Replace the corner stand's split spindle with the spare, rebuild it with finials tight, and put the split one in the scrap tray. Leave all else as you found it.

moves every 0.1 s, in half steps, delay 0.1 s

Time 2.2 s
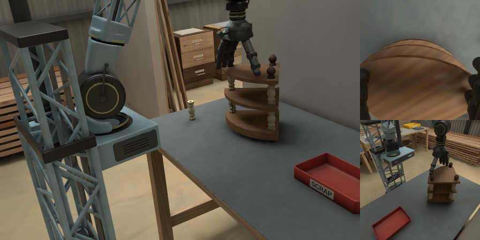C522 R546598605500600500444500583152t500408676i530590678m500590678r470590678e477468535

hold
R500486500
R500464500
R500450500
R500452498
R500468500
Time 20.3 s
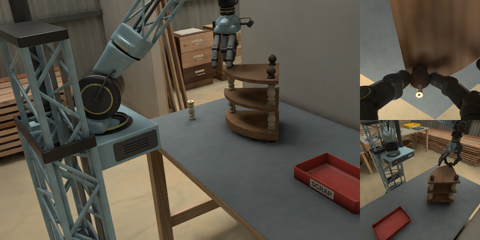C522 R541597635501600500457501410027t500474676i530595676m500524678r470595676e515491529

R500500500500516500500t500499500
R500500500500552500500m500501500
R500500500500584500500t500496500m500504500e467476515
R500498500500600500500t500493500i500513493m500507500r500513493
R500500500500602500500i500520489r500517491
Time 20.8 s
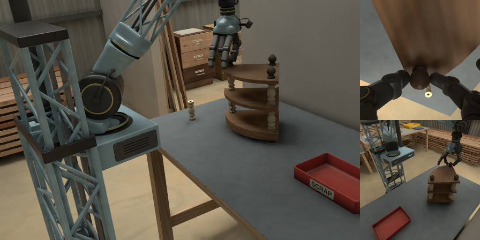C522 R541597635501600500438501421030t500472676i530595676m500525678r470595676e512488531

R500498500500602500500t500497500m500503500r500517490
R498500500500600500500i500515490r500515489
R500498500500600500500i500512491r500513490
R500498500500600500500r500510492
R500498500500602500500i500505495
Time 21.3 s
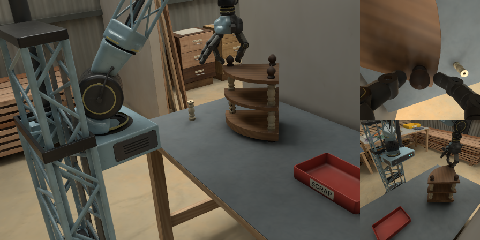C522 R541597635500600500400500498042t500466676i530617663m500531678r470616663e502481537

R500500500500602500500i500502498
R502500500500600500500r500501499
R500500500500598500500r500501499
R500500498500598500500e478490518
R500500500500596500500
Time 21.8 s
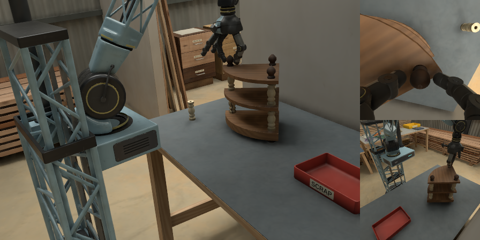C522 R541597635500600500442500581042t500466676i530625657m500531678r470624657e493477544

R500500500500596500500
R500500500500596500500
R500498498500596500500
R500498498500596500500
R500500500500598500500
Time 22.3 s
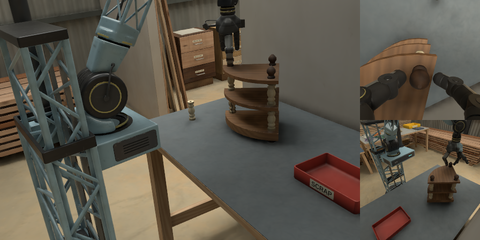C522 R541597635500600501522499597042t500466676i530625657m500531678r470625657e487475548

R500500500500598500500
R500500500500596500500
R500500500500596500500
R500500500500596500500
R500500500500596500500
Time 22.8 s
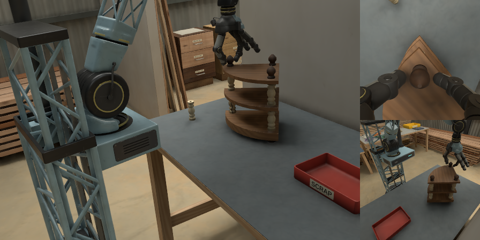C522 R541597635500600501588500547042t500466676i530625657m500531678r470625657e481474553

R500500498500596500500
R500500500500596500500e485498512
R500500500500596500500
R500500500500596500500t500502500m500499500
R500500498500596500500t500503499i500499501m500495499r500499501
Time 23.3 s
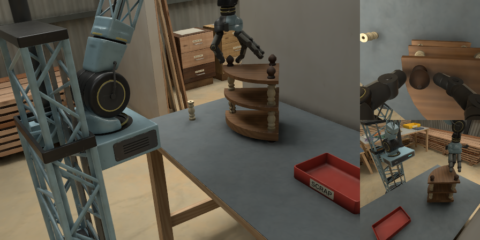C522 R541597635500600501594500466042t500466676i530625657m500531678r470625657e476473557

R500498500498596500500t500501500i500499500m500499500r500500501
R500498500498574500500i500500499
R500500500500538500500i500501499
hold
Rr500501499
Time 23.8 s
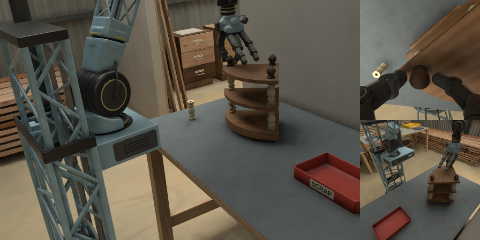C522 R541597635500600501552501414039t500467676i530624657m500530678r470624658e472473561

Rr500502498
Rt500502500m500498500
Rt500506500m500495500r500502498
R498500500498500498500t500505500
Rt500505500m500495500
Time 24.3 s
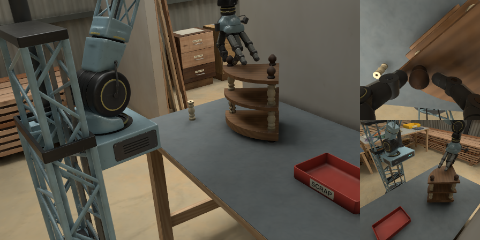C522 R541597635500600501552501414036t500469676i530625656m500528678r470623659e472473560

Rt500501500m500495500
Rt500499500m500495500
R502498498500490500500t500505499i500498502m500493498r500501499
R500498500500458500500t500511497i500493506m500487495r500497502
R500500500500424502500t500515495i500493506m500482492r500494505
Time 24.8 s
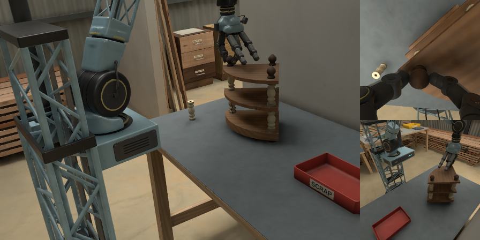C522 R541597635501600500552499415029t500471676i530625656m500523678r470622659e472473561

R500500500500406502500i500492506r500492506
R500498500500402500500t500514496i500492506m500480493r500494504
R500498500500402500500i500492506r500496503
R500498500500404500500t500514496i500492505r500499501
R500498500500404500500i500492505
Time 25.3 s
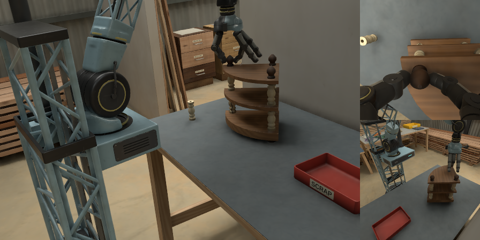C522 R541597635501600500594499467026t500474676i530614665m500523678r470608670e476473557

R500498500500404500500i500492505e524502477
R500500500500402502500i500492505
R500500500500402502500i500492505r500499500
R500498500500404500500i500493504
R500498500500404500500
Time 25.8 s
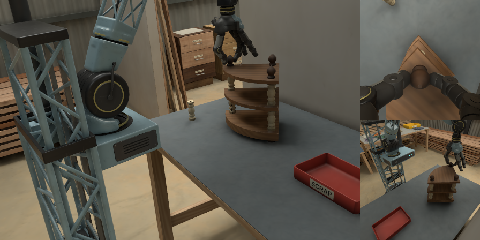C522 R541597635501600500583499556025t500474676i530601673m500523678r470608670e482474552

R500498500500404502500i500498501r500495503
R500498500500402502500i500499500r500493504
R500498498500402500500
R500500498500402500500
R500500500500404500500i500498501r500497501
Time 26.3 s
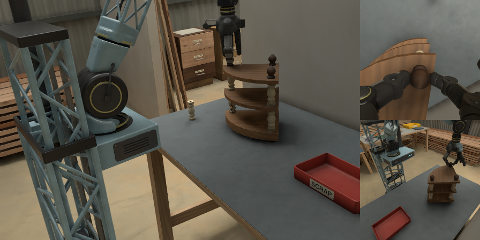C522 R541597635501600501512499599025t500474676i530597676m500523678r470601674e487475548

R500498500500404500500
R498498498500404500500e532512477
R498498498500402500500i500499500m500479492r500497501
R500498498500400500500
R500498500500398500500
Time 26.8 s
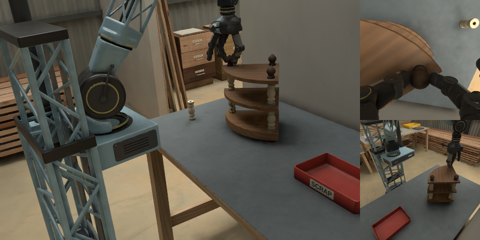C522 R541597635500600501434500575025t500475676i530595677m500523678r470598675e494478542

R500498500500398500500
R500498498500400500500
R500498498500400500500
R500498498500398500500
R500498500500398500500
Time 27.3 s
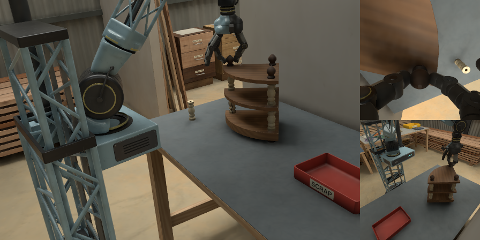C522 R541597635500600501400500505025t500474676i530594676m500523678r470596676e502482537

R500498500500400500500e546530473
R500498500500400500500
R500498498500398500500
R500498498500416500500t500507497m500488496
R500498500502454500500t500501500m500499500
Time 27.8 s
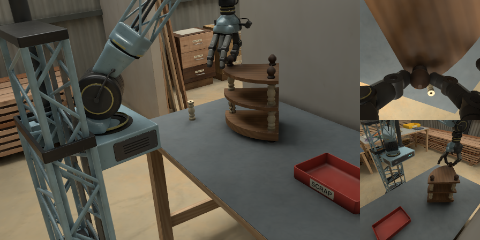C522 R541597635500600500440500420025t500474676i530594676m500523678r470596676e513489530

Rt500499500m500501500
hold
R500500500500518500500t500499500m500500499
R500500498500554500500m500501500
R498500500500586500500t500495500m500504500
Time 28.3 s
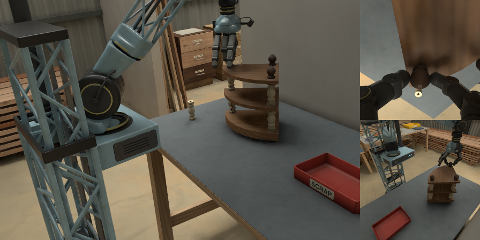C522 R541597635500600501454501411030t500473676i530594676m500525678r470596676e515491529

R498500500500600500500t500493500i500514493m500507500r500514492
R500500500498602500500i500520489m500506500r500517491
R502498500498602500500i500522486m500503500r500517490
R500498500500602500500t500499500i500516489r500515490
R500500500500602500500i500511491r500512490
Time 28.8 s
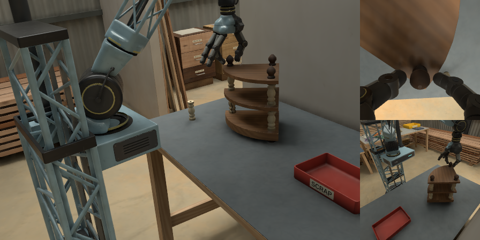C522 R541597635500600500404500473042t500466676i530612667m500532678r470611667e505483535

R500500498500600500500i500507494r500509492e468482519
R500500500500600500500
R500500500500600500500r500505496
R500498500500600500500r500505496
R500498500500600500500i500501499
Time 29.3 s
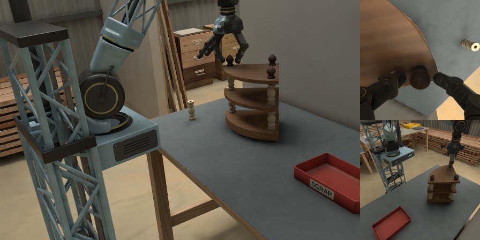C522 R541597635500600501418500557043t500466676i530624658m500531678r470619662e496478541

R500500500500598500500r500503497
R500500500500596500500
R500500500500596500500
R500498498500596500500r500501499
R500498498500596500500
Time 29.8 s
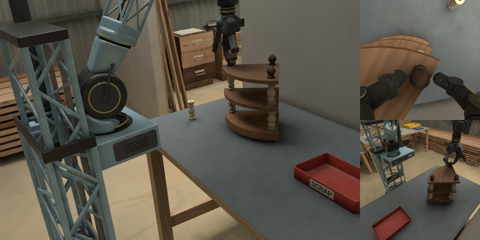C522 R541597635500600501490499600043t500466676i530625657m500531678r470624657e488475547

R500500500500596500500
R500502500500596500500e484498516
R500500500500596500500
R502500498500596500500
R500498500500598500500
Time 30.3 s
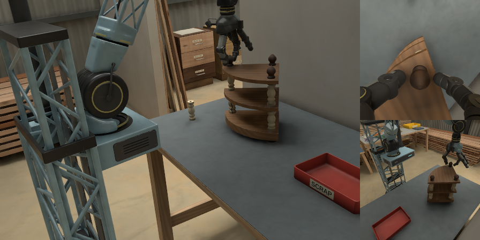C522 R541597635501600501568499573043t500466676i530625657m500531678r470624657e483474551

R498500500500598500500
R500500500500596500500
R500500500500596500500
R500500500500596500500
R500498500500596500500
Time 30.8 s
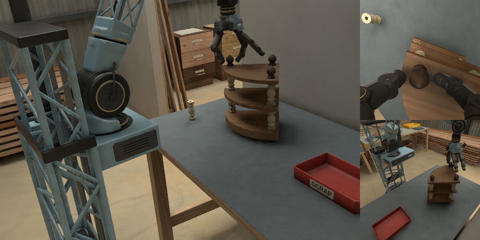C522 R541597635501600501600499497043t500466676i530625657m500531678r470624657e477473556

R500500500500596500500t500502500m500499500
R500500500500596500500
R500500500500596500500
R500498500500570500500m500499500
hold
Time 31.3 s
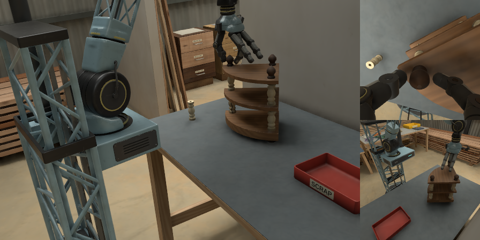C522 R541597635500600501564500423040t500467676i530625657m500531678r470624657e472473560

R500500498498506500500
hold
hold
Rt500504500m500497500
R500500500502500500500t500506500m500495500
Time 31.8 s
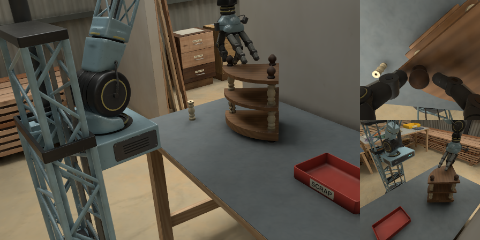C522 R541597635500600500552500415039t500468676i530625657m500530678r470624657e472473561

Rt500506500m500495500
Rt500506500m500495500
Rt500501500m500495500
R500500500500494500500t500504499i500500501m500496499
R500500498500462500500t500509497i500496504m500489496r500495504e513500489
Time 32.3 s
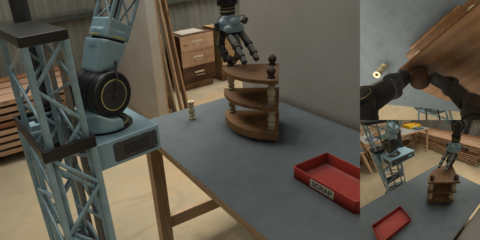C522 R541597635500600501552501415028t500473677i530625657m500525678r470624657e472473561

R500500500500428500500t500514495i500493506m500482493r500493506
R500500498500408500500t500514495i500493506m500480492r500493506
R500500498500402500500t500515495i500492506m500480493r500492506
R500498498500402500500i500492506r500492506
R500498500500402500500i500492506r500492506
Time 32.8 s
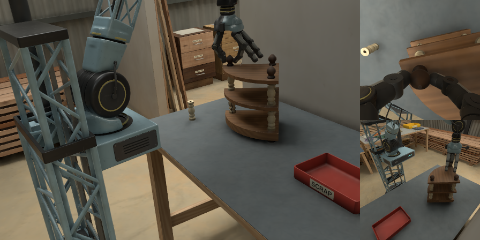C522 R541597635500600501591500458025t500475676i530617663m500523678r470617663e475473557

R500498500500404500500i500492505r500492505
R500498500500404500500i500492505r500492505
R500498500500404500500i500492505m500479492r500492505
R500498500500404500500i500492505r500492505
R500498500500402500500
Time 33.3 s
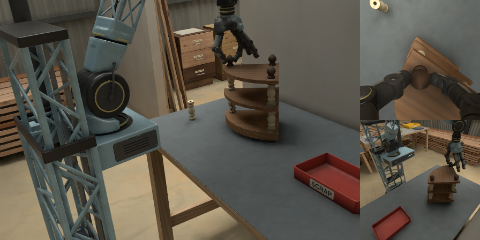C522 R541597635501600500595499532025t500475676i530606670m500523678r470606671e480474554

R500498500500402502500
R500498500500404502500e530506479
R500498500500404500500
R500498500500404500500
R500498500500402500500
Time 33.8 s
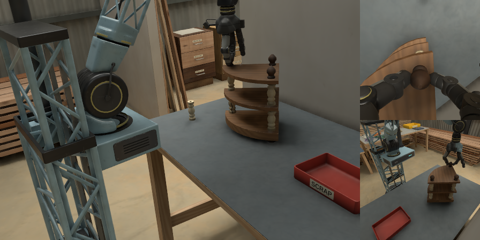C522 R541597635500600500539499592025t500475676i530600675m500523678r470599675e486475549

R500498500500402500500
R500498500500404500500
R498498500500404500500
R498498500500402500500
R498498500500400500500
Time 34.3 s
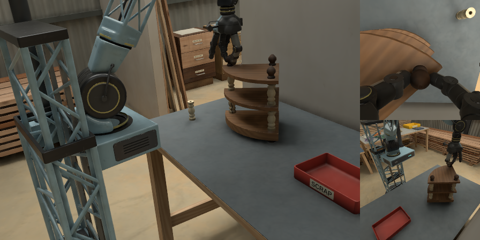C522 R541597635500600500449500586025t500475676i530600675m500523678r470599675e492477544

R500498500500400500500e538518474
R500498500500400500500
R498498500500398500500
R498498500500398500500
R498498500500398500500
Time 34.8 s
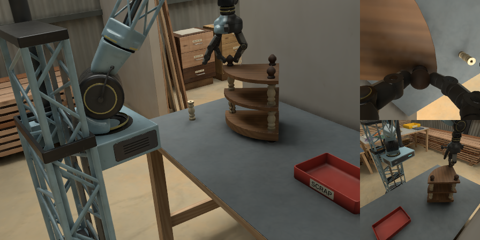C522 R541597635501600500401501515025t500475676i530599675m500523678r470599675e500481538

R498498500500400500500
R498498500500400500500
R498498498500400500500
R500498500500398500500
R498498500500414500500t500509497m500488496
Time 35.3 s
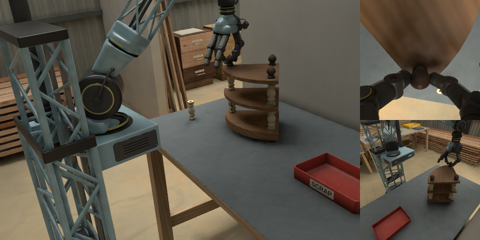C522 R541597635501600500425501434025t500475676i530599675m500523678r470599675e510486532

R500498500500450500500t500501500m500498500
Rt500499500m500501500
hold
R500500498500516500500t500499500
R500500498500550500500m500500499e485486508
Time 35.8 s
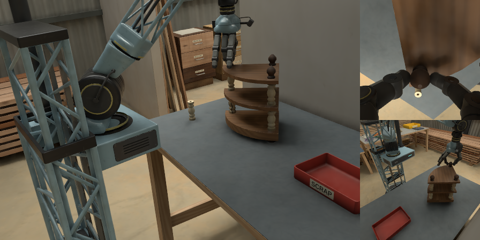C522 R541597635501600500457501410029t500473676i530599675m500525678r470599675e515490529

R498500500500584500500t500496500m500504500
R500500500500600500500t500492499i500511493m500508500r500512493
R500500500500602502500t500492499i500518488r500515491
R500498500500602500500t500496499i500519487m500503500r500514491
R500500500500602500500t500499500i500515489r500510493
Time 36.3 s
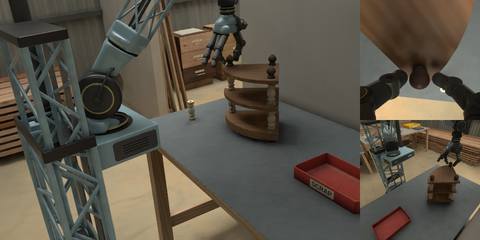C522 R541597635501600500415501447039t500468676i530604672m500530678r470605672e507484534

R498500500500600500500t500501500i500509493r500508494
R500500500500600500500i500505496r500508493
R502498498500600500500i500502498r500506494
R500498500500600500500i500501499r500505496
R500498500500600500500
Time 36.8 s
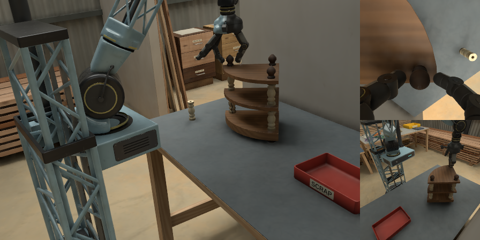C522 R541597635500600501409500541043t500466676i530624658m500532678r470619662e497479540

R500500500500600500500i500503497
R500500500500598500500r500505496e476492519
R500500500500598500500
R502500498500596500500
R500500500500596500500
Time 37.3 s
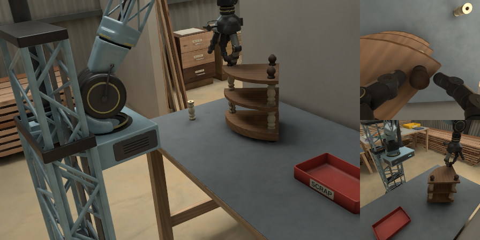C522 R541597635500600501472499596043t500466676i530622659m500532678r470624658e490476545

R498498500500596502500
R500500500500596502500
R502500498500596500500
R500500500498596500500
R500498500500596500500
